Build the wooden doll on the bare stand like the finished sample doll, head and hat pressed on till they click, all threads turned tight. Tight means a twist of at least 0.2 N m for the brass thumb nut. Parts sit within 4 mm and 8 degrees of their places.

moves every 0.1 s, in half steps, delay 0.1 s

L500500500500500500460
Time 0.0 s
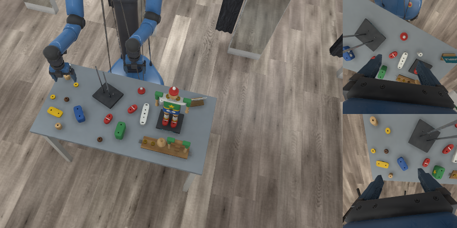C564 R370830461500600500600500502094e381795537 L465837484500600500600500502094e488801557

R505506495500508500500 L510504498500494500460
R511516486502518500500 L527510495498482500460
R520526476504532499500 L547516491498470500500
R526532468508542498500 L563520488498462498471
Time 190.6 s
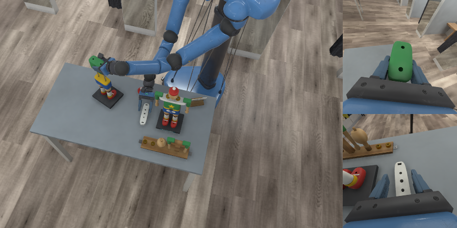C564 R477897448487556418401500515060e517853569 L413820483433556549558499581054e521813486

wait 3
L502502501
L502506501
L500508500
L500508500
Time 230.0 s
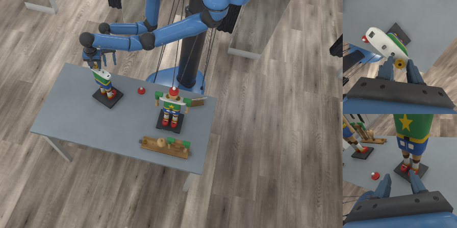C564 R421866515516556418402500481050e483852593 L407832486500600500400500499039e483791503

L500500500500484500500
L500500500500466500500
L500498500500442500500
L502498501500420500500
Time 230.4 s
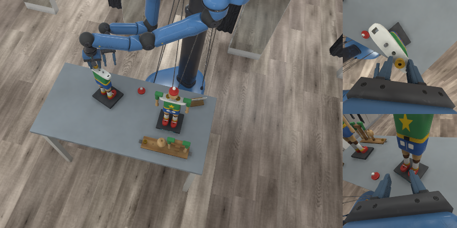C564 R421866515516556418402500481050e483852593 L407832486500600500404500473039e483791503

L502500501500412500500
L500500500500410500500
L500500500500410500500
L500498500500410500500
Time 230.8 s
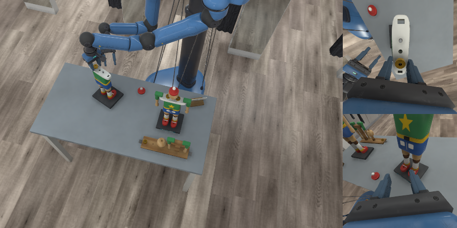C564 R421866515516556418402500481050e483852593 L407832487500600500442500419039e483792503

L500500500500410500500
L500498500500410500500
L502500501501412498500
L502500501501418498500
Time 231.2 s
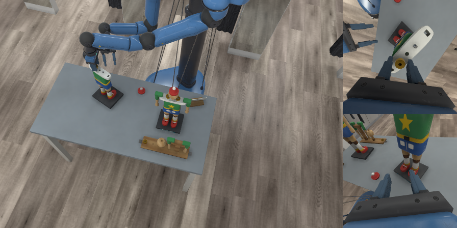C564 R421866515516556418402500481050e483852593 L407832487500600500506500400039e483791503

L500500500500448500500
L500498500500482500500
hold
L500498500500500500461
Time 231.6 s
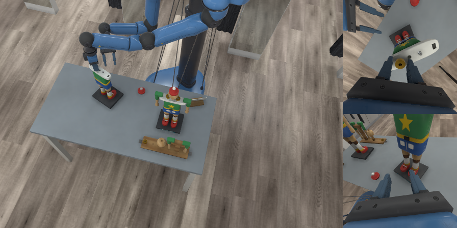C564 R421866515516556418402500481050e483852593 L407832487500600500529500404039e483791503

L500500500
hold
hold
hold
hold
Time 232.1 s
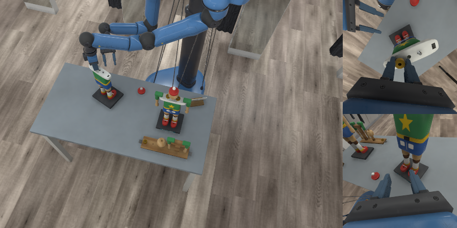C564 R421866515516556418402500481050e483852593 L407832486500600500529500404027e483791503

L500500503500508500500
L500500503500542500500
L500502503500578500500
L500502503500596500500
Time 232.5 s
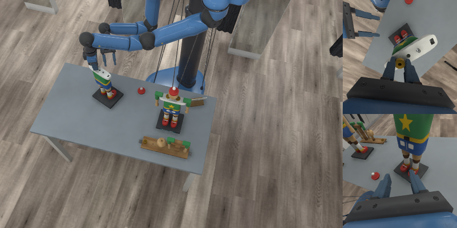C564 R421866515516556418402500481050e483852593 L407832486500600500499500400026e483791503

L500504503500600500500
L500504503500600500500
L500504503502600501500
L500504503502600501500
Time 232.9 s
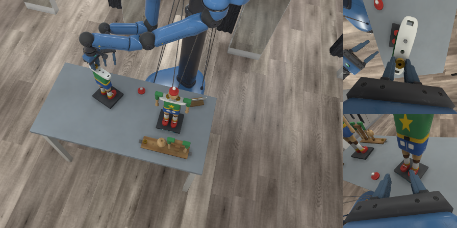C564 R421866515516556418402500481050e483852593 L407832486500600500431500428026e483791503

L500504503500598500500
L500504503500600500500
L500504503500600500500
L500504503500600500500
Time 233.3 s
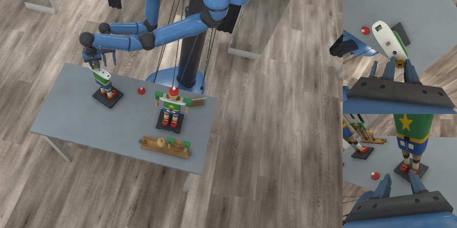C564 R421866515516556418402500481050e483852593 L407832486500600500401500485026e483791503

L500504503500600500500
L500504503500600500500
L500504503500600500500
L500504503500600500500
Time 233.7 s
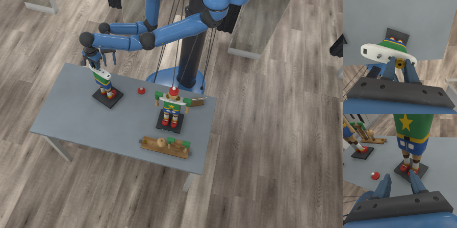C564 R421866515516556418402500481050e483852593 L407832486500600500423500564026e483791503

L500504503500592500500
L500504503500558500500
hold
hold
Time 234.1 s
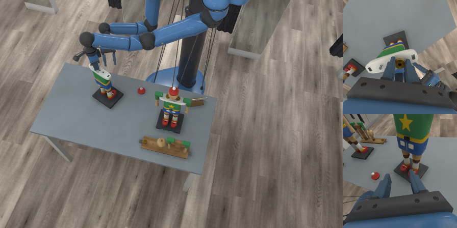C564 R421866515516556418402500481050e483852593 L407832486500600500457500591026e483791503

hold
L500500500
hold
hold
hold
L499500502500500500512
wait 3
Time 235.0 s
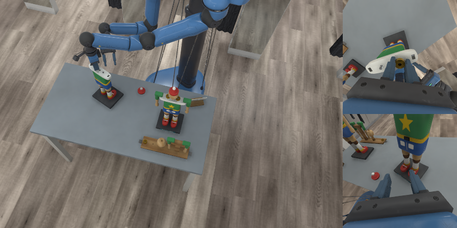C564 R421866515516556418402500481050e483852593 L407832486500600500458500591026e483791503

hold
hold
L503498500500484500500
L503500500500440500500
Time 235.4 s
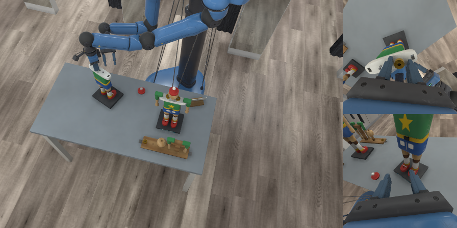C564 R421866515516556418402500481050e483852593 L407832487500600500453500588038e483791504

L502502501500404500500
L500500500500392500500
L500498500500392500500
L500498500500390500500
